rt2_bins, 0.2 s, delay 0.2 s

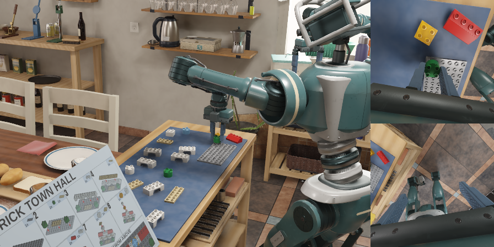R 323 -141 317, 0 0 -100, 0 -100 0, 110. L 417 201 46, 0 -1 -100, -84 -54 0, 30. Base. Camera -1013 1104 722, 83 -44 -35, -46 -89 2

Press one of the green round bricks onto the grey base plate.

0 128 128 128 128 128 128 0 129 127 128 128 128 128 255 128 128 128
